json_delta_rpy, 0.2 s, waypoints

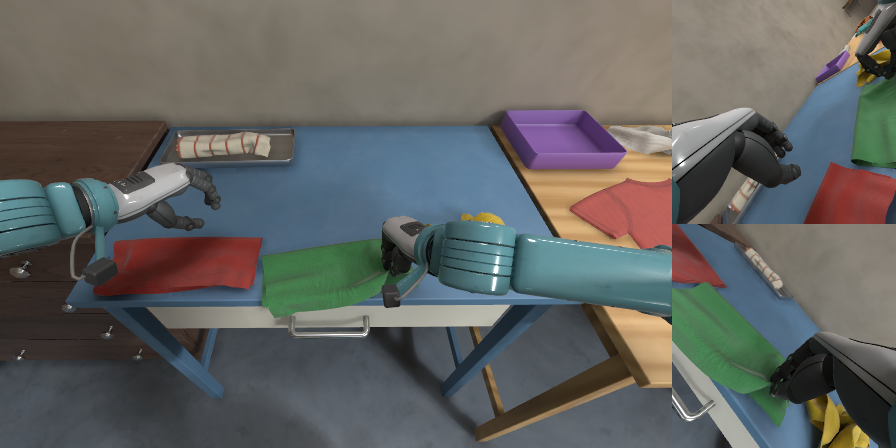R 485 -95 823, 9 3 -100, 96 26 9, 0, tips 14 36 125, 23 48 125, 4 48 126. L 529 211 906, 35 -24 -91, -74 52 -42, 22, tips 15 -28 125, 21 -65 125, 4 -66 125. Base. Head 0 49. Camera 184 0 1269, 66 0 -75, 0 -100 0

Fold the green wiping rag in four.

{"right": {"position": {"x": -3.0, "y": 1.3, "z": -5.9}, "rotation": {"roll": -0.5, "pitch": 0.9, "yaw": -4.9}, "thumb": {"thumb_x": 2.1, "thumb_y": 18.0, "thumb_z": -6.0}, "index": {"index_x": -2.5, "index_y": -10.1, "index_z": -4.4}, "middle": {"middle_x": 0.6, "middle_y": -6.8, "middle_z": -3.5}}, "left": {"position": {"x": -0.1, "y": 0.0, "z": 0.0}, "rotation": {"roll": 0.0, "pitch": 0.2, "yaw": 0.1}, "index": {"index_x": 0.0, "index_y": -0.4, "index_z": 0.1}, "middle": {"middle_x": 0.0, "middle_y": -0.1, "middle_z": -0.4}}, "base": {"forward": 0.1, "left": 0.0, "turn_left": 0.0}, "head": {"pan": 0.0, "tilt": -0.1}}
